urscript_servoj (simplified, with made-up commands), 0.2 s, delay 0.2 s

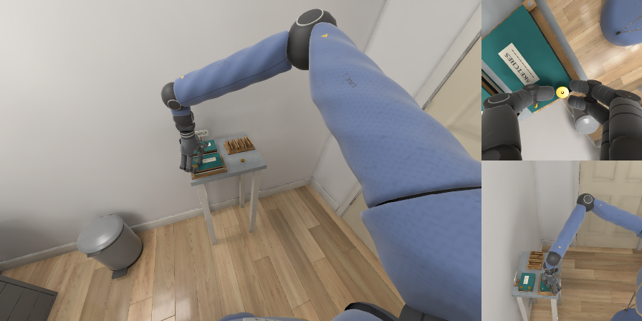R joints 111 5 -115 93 -66 19 22, 752 130 48, 0 0 -100, -91 42 0, 23, tips 0 -23 159, 15 22 160, -15 22 160. Torso joints 564. Base. Camera 142 -13 589, 75 -10 -65, -13 -99 0
servoj([1.9387, 0.0854, -2.0146, 1.6180, -1.1461, 0.3395, 0.3877])
rq_move(217)
set_thumb([0.000, -0.023, 0.159])
set_index([0.015, 0.022, 0.160])
set_middle([-0.015, 0.022, 0.160])
set_torso([0.564])
set_base([0.000, 0.000, 0.0000])

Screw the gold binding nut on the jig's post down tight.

servoj([2.0146, 0.0483, -2.1257, 1.6369, -1.0113, 0.3990, -0.3885])
set_base([0.000, 0.000, -0.0002])
